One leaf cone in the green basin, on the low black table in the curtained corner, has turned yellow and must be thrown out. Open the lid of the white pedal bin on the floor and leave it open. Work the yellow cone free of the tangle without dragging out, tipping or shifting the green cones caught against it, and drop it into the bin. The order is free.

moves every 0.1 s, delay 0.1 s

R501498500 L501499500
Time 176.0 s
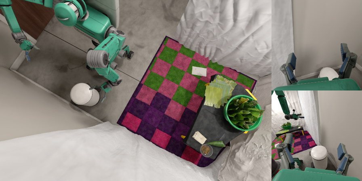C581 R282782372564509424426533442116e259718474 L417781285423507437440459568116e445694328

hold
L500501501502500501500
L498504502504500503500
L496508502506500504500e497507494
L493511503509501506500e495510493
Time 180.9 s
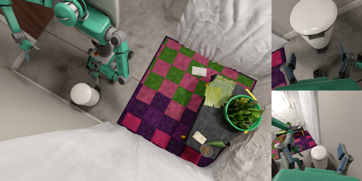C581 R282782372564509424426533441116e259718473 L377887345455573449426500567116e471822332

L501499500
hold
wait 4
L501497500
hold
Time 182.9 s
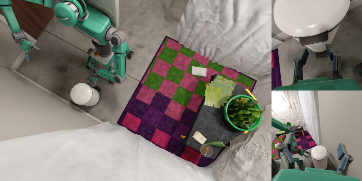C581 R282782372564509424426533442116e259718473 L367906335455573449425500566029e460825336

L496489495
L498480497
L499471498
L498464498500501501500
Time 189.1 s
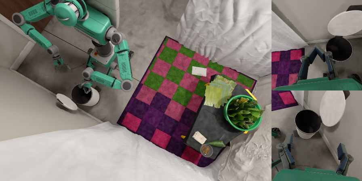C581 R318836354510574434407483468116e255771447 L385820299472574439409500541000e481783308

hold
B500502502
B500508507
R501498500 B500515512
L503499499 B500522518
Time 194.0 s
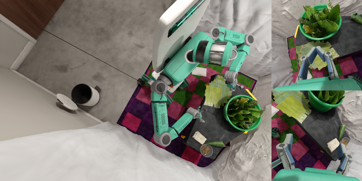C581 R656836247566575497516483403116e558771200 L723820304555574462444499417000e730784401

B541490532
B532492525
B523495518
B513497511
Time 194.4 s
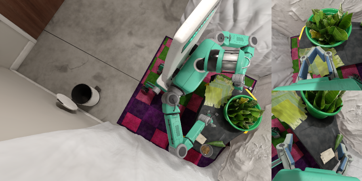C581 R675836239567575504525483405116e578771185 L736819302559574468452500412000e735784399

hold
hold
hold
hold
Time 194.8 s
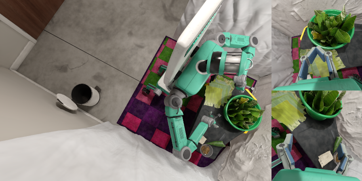C581 R677836239567574504525483405116e580771184 L737819302559574468452500412000e735784399

hold
hold
L509509486501498503500
L518517471502495505500
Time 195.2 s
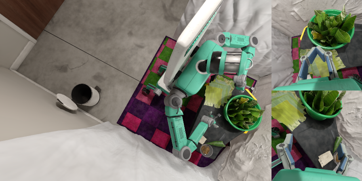C581 R677836239567574504525482405116e579771184 L737819302559574468453500412000e735784396

L522520464503494506500
L521520465503494507500
L521520465503494507500
L521521466503494506500e493506460
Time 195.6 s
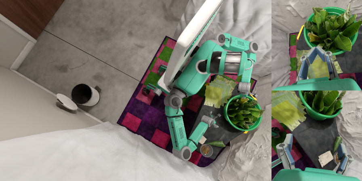C581 R677836239567574504525482405116e580771184 L747828287553581477461499408000e734786380

L521522469502495505500
L520524474501496505500
L520526481
L517527487500499501500
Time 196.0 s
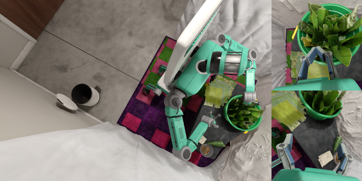C581 R677836239567574504525483405116e580771184 L757838274548586484468500405000e731789367

L511519493
L504509498
hold
L500501501500500500500
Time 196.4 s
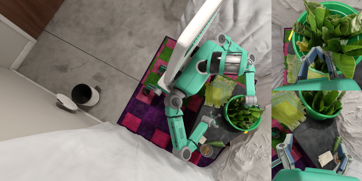C581 R677836239567574504525483405116e579771184 L760844271548586484468500405000e730791364

hold
hold
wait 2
L500502502
L500503502
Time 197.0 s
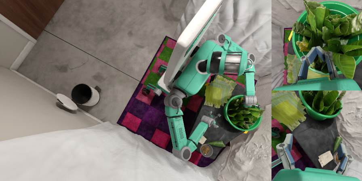C581 R677836239567574504525483405116e579771184 L761844271548586484468500405000e730790364

hold
hold
hold
L504507499
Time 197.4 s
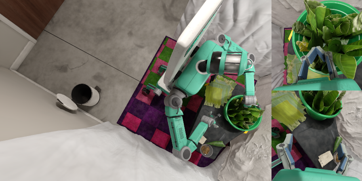C581 R677836239567574504525483405116e579771184 L761845271548586484468500405000e729791364

L508515498
L509519497
L509518497
L509517497499501500500
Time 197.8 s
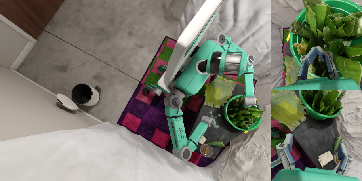C581 R677836239567574504525483405116e579771184 L765852270547587484468500405000e728793362

L508516498
L502510499
L495503500
L492500500
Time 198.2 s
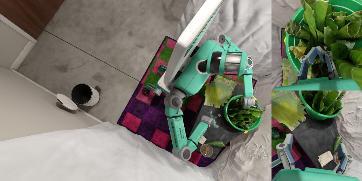C581 R677836239567574504525483405116e579771184 L765856269547587483467500405000e727794361

L492500501
L492500500
L493500501
hold
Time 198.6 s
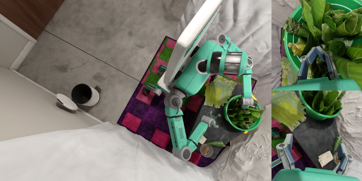C581 R677836239567574504525483405116e579771184 L762855269547586483467500405000e727794361

hold
hold
L497501499
L494500498
L493500497
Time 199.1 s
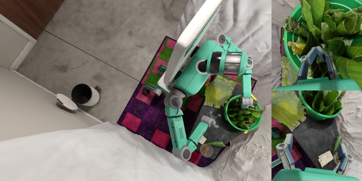C581 R677836239567574504525483405116e579771184 L761856269547587483467500405000e726795361

L495501497e497502496
L496501497
L496501497
L497501496
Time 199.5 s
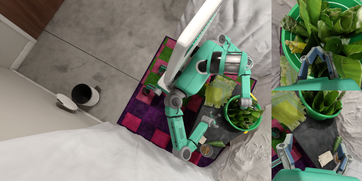C581 R677836239567574504525483405116e579771184 L759855267547587483467500405000e725796359

L497501495
hold
L499500499
hold
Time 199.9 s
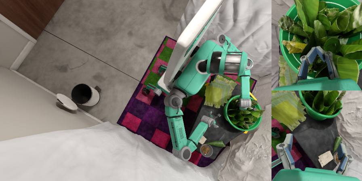C581 R677836239567574504525483405116e579771184 L758856266547587483467500405000e725796358

hold
hold
hold
L500499501
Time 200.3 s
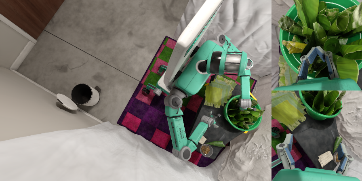C581 R677836239567574504525483405116e579771184 L758856266547587483467500405000e725795358

L500497501
L501495501
L501495501
L500495500
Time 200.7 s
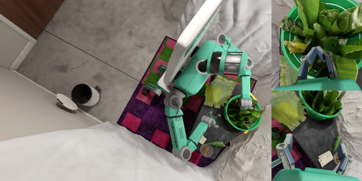C581 R677836239567574504525483405116e579771184 L759853266547587483467500405000e725795358

L500496500
L500497500
hold
hold
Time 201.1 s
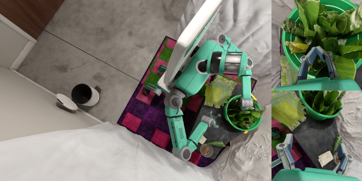C581 R677836239567574504525483405116e579771184 L759852266547587483467500405000e726794358

L500501501
hold
L500499501
L500496500
L500495500
L500495500
L500494501
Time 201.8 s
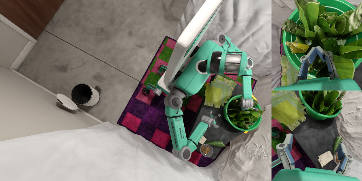C581 R677836239567574504525483405116e579771184 L759850265547586483467500405000e726793358

L500491501
L501489502
L501488503
L501492503
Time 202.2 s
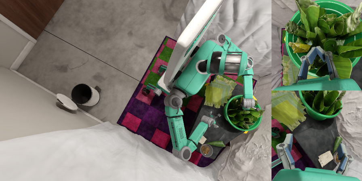C581 R677836239567574504525483405116e579771184 L759846266547586483467500405000e727791359

hold
hold
hold
L502501506497495505516
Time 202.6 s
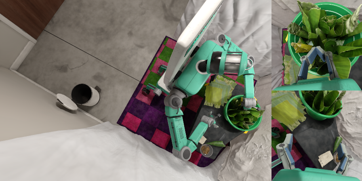C581 R677836239567574504525483405116e579771184 L759845266547587483467500405000e728791359

L504500511493490510500
L506500513491489512500
L506500513491489512500
L505500513491488512500
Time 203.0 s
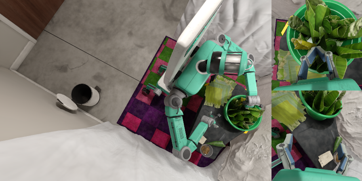C581 R677836239567574504525483405116e579771184 L761845271536591480484485403015e729792366

L505500513491488511500
L505500513491489511500e501507517
L505501513491489512500
L506502513491488512500
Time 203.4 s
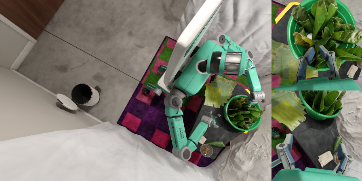C581 R677836239567574504525483405116e579771184 L764844277523593471507469405016e730795374

L506503512491488512500
L506504513491489511500
L505506513491489511500
L506506513491488512500
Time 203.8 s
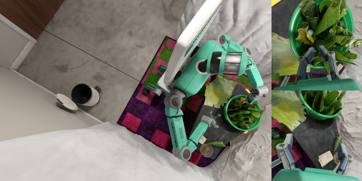C581 R677836239567574504525483405116e579771184 L766846282513592462529460413016e729798381

L505506512491488512500
L506506512491489511500e500501517
L505507512491489511500e501499516
L505509510492490511500e500500513
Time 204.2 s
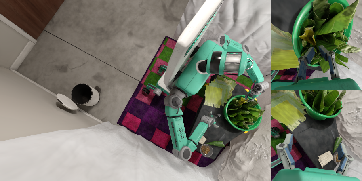C581 R677836239567574504525483405116e579771184 L768848287506588453548456424016e729800389

L504511505493491509500e500500507
L503517496495494505500e500500497
L501521490e499502488
L499516491
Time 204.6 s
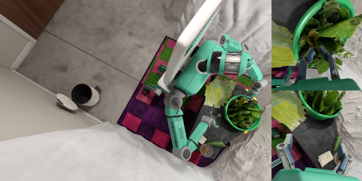C581 R677836239567574504525482405116e579771184 L770855286503585447559456432016e728801388

L500506497500500500500
L499501500
hold
hold
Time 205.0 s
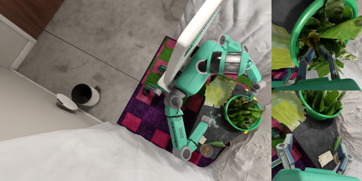C581 R677836239567574504525482405116e579771184 L770857285502585447559456432016e728801387

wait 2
L500504499
L500507497500499500500
L500508496
L500508496500499500500
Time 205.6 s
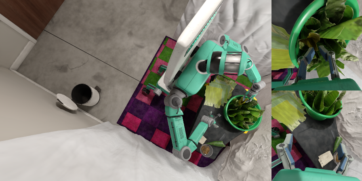C581 R677836239567574504525483405116e579771184 L770859283503585447559456433016e727802386

L500508496
L500508495
L500508495
L500507496
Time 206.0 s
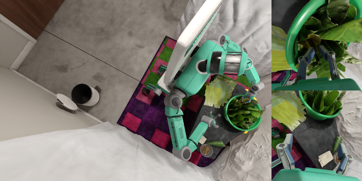C581 R677836239567574504525482405116e579771184 L770862281503585447560456433016e726803382

L500504498
hold
hold
hold
hold
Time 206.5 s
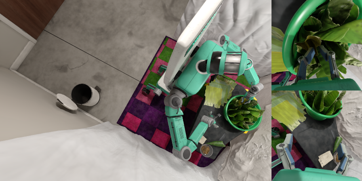C581 R677836239567574504525483405116e579771184 L770863281503585447560456433016e726803382

L500500499
L501499498
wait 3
L500501500500500500484
hold
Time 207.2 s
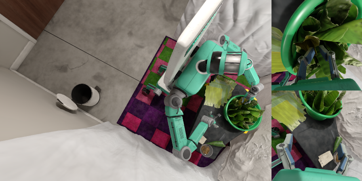C581 R677836239567574504525483405116e579771184 L771863280503585447560456433016e726803381

hold
hold
hold
L500500501
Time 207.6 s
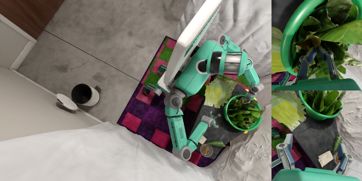C581 R677836239567574504525483405116e579771184 L771863280503585447560456433002e726803381

hold
hold
hold
L499499499501500500500
L500497498502500500500
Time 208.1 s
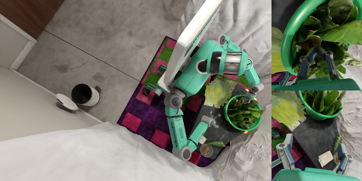C581 R677836239567574504525483405116e579771184 L771863280503585447560456433002e726803380

L500494499503500500500
L501492500
L501491502502500499500
L501491504
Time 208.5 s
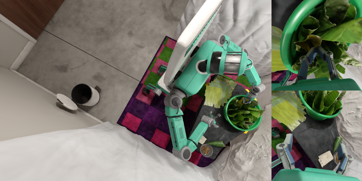C581 R677836239567574504525483405116e579771184 L771859280503587450560458431002e727801380

L501489505
L502487506
L502485508500500501500
L503483510
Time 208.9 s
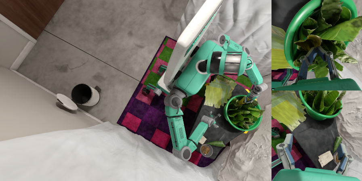C581 R677836239567574504525483405116e579771184 L772855282503587451560459431002e729798383

L503481510
L503481509
L503481509
L503481510e503493508
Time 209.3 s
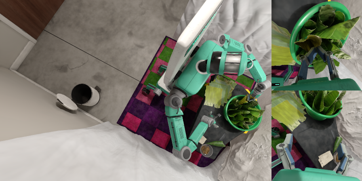C581 R677836239567574504525483405116e579771184 L773847286503587451560459431002e731795388

L503479511
L503478511
L504474512
L504472513
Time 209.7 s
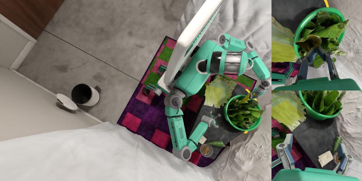C581 R677836239567574504525482405116e579771184 L775837291503587451560459431002e733791393

L504470514
L501470513
L496467510e504487508
L491465507e504487506
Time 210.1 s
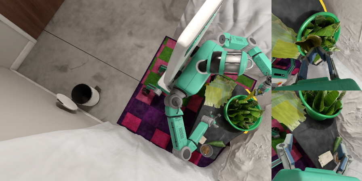C581 R677836239567574504525482405116e579771184 L776822297503587450560459431002e734786398

L483465502500500499500e504487504
L476467499500501497500e505482506
L468472497500502495500e505480508
L462477497500502493500
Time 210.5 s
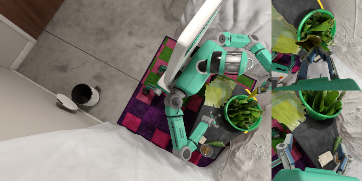C581 R677836239567574504525482405116e579771184 L768809297506587450558457431002e736779402

L455483496500502491500
L452486495500502490500
L451487495499503489500
L451487495499503489500
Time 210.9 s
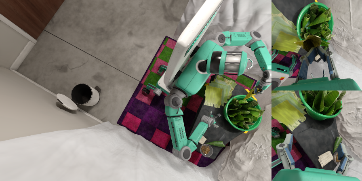C581 R677836239567574504525482405116e579771184 L749801295517585450549449430002e736776404

L452487495500503489500e503498485
L456488495500502490500e503499480
L472493497500501494500
L488497499500501498500
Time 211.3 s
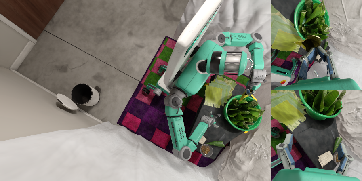C581 R677836239567574504525482405116e580771184 L730796293528581448538441429002e737776398

hold
hold
hold
B498500498
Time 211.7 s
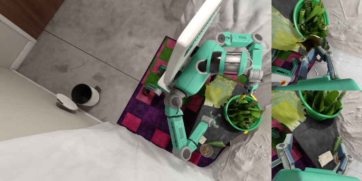C581 R677836239567574504525483405116e579771184 L729795292528581448537441428002e737776398

B491502493
B480504485
B469506477
B459507470
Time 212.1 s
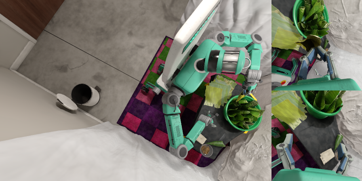C581 R667836241567575501521483404116e568771191 L722795293526581447535442427002e735776398

B451509464
B445511458
B439512454
B435513452
